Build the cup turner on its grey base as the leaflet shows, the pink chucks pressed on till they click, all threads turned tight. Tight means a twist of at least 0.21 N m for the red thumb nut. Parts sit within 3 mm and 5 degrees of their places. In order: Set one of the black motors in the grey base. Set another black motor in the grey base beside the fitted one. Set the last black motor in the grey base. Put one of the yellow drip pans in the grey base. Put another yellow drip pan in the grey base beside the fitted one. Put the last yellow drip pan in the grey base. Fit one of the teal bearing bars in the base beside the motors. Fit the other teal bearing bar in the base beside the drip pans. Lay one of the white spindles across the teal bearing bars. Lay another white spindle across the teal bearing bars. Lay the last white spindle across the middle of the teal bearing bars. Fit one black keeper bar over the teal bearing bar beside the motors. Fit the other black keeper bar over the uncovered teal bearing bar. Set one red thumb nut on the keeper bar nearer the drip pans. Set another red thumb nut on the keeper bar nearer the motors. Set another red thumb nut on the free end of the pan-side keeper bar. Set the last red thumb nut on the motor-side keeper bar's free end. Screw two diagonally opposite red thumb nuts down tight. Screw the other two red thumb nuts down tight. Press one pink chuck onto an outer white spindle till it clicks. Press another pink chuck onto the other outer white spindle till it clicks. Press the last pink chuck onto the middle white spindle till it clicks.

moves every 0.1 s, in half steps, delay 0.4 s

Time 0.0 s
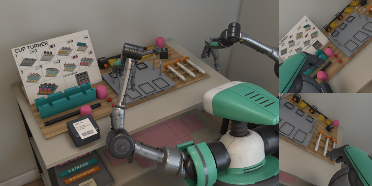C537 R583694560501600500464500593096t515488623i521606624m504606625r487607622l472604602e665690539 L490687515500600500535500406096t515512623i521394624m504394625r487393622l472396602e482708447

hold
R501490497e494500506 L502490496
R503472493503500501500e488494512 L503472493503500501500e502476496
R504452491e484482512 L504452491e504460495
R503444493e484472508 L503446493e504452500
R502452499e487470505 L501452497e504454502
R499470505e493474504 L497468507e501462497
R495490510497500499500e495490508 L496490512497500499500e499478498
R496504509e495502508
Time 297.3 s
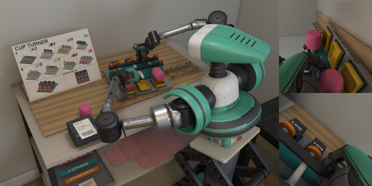C537 R505741639501600503451498587012t518537622i524566627m506563627r490543556l478542551e601673620 L488743593472570566408500461050t514489624i524425625m506425625r490460561l479460556e471710470

L503498498t503474496i499513498m500513497r500500499
L503498501t500501500i499500500m499500500r500501502l500501501
Li499499500m499499500r500500502
L500498500t500501500i500498500m500498500r500500501
Rt504545469m498473485 Lt500500499i500498500m500498500
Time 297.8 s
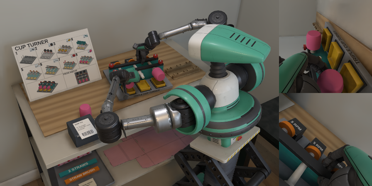C537 R505741639501600503451498587012t518537622i525565627m507563627r490543556l478542551e601673620 L488743592472570566408500461050t514489624i524425625m507425626r491459558l479460553e471710470

Lt500502500i500496500m500497500
Lt501505500i500491500m500492500r500500502l500500502
Lt501507500i501487500m500487500r499500504
L507488484t501507500i501487500m500487500
L516472465t501504500i500493499r500499503l500500502
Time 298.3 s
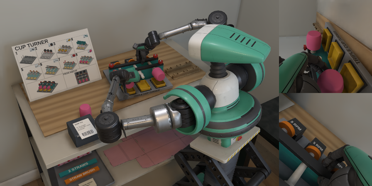C537 R505741639501600503451498587012t518537622i525565627m506563627r490543556l478542551e601673620 L488743592472570566408500461057t514493624i523421626m506421626r491460559l478461554e471710470

L518452456m501497499r500500502
L517438462500498500500t500499500r500500502l501500502e505472466
L498436469493492492500r500500502
L473444470482482485500l500500502
L439470464468470475500l500500502
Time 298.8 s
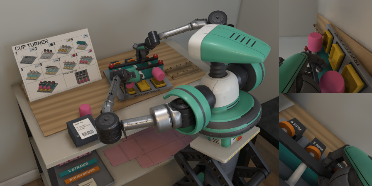C537 R505741639501600503451498587012t518537622i525566627m506563627r490543556l478542551e601673620 L490738587472570566408500461080t515501624i523406625m506406626r490459564l478461557e471709465

L415496455456458466500l500500501
L399516449449452458500
L395522446448448456500e496488516
L393524445451450453500e495490519
L391524442456450447500e495496522
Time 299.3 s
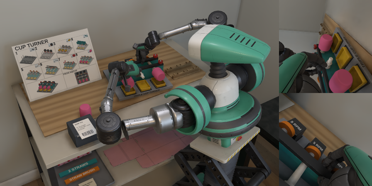C537 R505741639501600503451498587012t518537622i525565627m506563627r490543556l478542551e601673620 L481728577474585546417504444079t515500624i523406625m507406625r490459566l478461560e472703462

L390526440463450443500e494504525
L390528440468448440500e495508526
L396526443475452443500
L408524448479458450500
Rt505545468 L429520459484468461500
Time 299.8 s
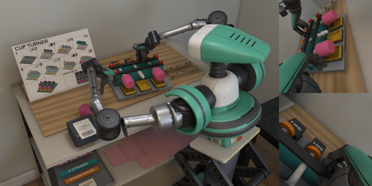C537 R505741639501600503451498587012t518537622i525565627m506563627r490543556l478542551e601673620 L455735562507600502451505413079t515500624i523406625m507406625r490459566l478461560e471702467

L450514472488476472500
L472508484493488485500
L489502493497496495500
hold
hold
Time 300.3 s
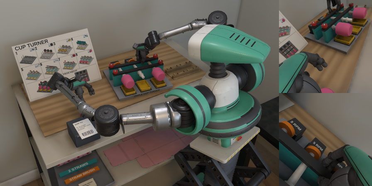C537 R505741639501600503451498587012t518537622i525565627m506563627r490543556l478542551e601673620 L436740551545589494482503402079t515500624i523406625m507406625r490459566l478461560e470705476

L495520503t500497500i500503500m500501500
L491540505498502501500t500494500i500507500m500505500
L491554505t500494500i500507500
L495552503t500494500i500507500m500505500
L498546501t500494500i500507500m500505500
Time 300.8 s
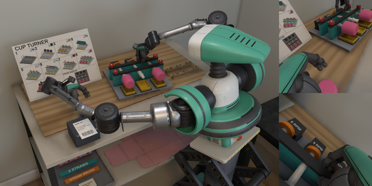C537 R505741639501600503451498587012t519537622i525566627m506563627r490543556l478542551e601673620 L434741549549587494486501401078t515500624i523407625m507407625r490459566l478461560e469705478

L500536500t500494500i500506500m500505500
L500520500t500495500i500506500m500505500
Lt500496500i500505500m500505500
Lt500501500i500500501m500505500
Lm500505500
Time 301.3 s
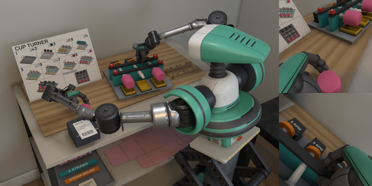C537 R505741639501600503451498587012t519537622i525565627m506563627r490543556l478542551e601673620 L432754550549587493485500401057t515489624i523419625m507416625r490459566l478461560e470710482

Lt500499500m499500500
Lt501477497i499511498m499508498r500500499l500500499
Lt503456488i499522495m499518494r500500497l501500497
Rt505546467m498473486 Lt506444477i498529492m500527490
Lt506446478r500500497l501499497
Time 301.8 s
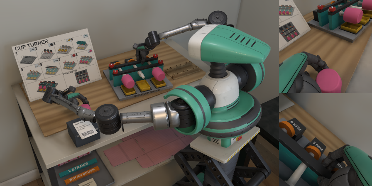C537 R505741639501600503451498587012t519537622i525565627m506563627r490543556l478542551e601673620 L432755550549587493485500401056t515490624i523419626m506420625r490459566l478461560e470710482

Lt506445477i497531492m499529490r500500497
Lt506445476r500500497l500500498
Lr500500497l500500498
hold
L502500499r500499497l500499498
